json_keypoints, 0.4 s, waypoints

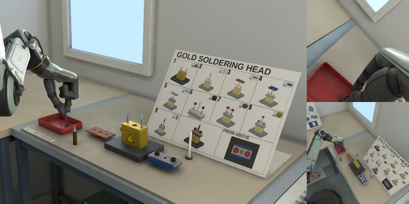R 463 398 932, 8 -17 -98, 99 16 5, 0, tips 20 46 149, 22 67 151, 8 54 76, -13 52 68. Camera -101 -682 1360, 63 71 -32, 76 -65 4
{"arm": {"points": [454.0, 418.2, 1049.5, 453.3, 396.4, 931.1, 473.0, 399.7, 932.1], "thumb": [19.5, 45.8, 148.8], "index": [21.7, 67.0, 150.5], "middle": [8.0, 53.9, 75.7], "ring": [-13.4, 52.2, 67.5]}}

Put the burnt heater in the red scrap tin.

{"arm": {"points": [448.8, 443.8, 1036.5, 448.2, 422.4, 918.0, 468.1, 425.7, 919.0], "thumb": [19.7, 53.3, 146.9], "index": [22.7, 59.2, 148.1], "middle": [8.0, 53.3, 76.3], "ring": [-13.3, 51.6, 67.8]}}
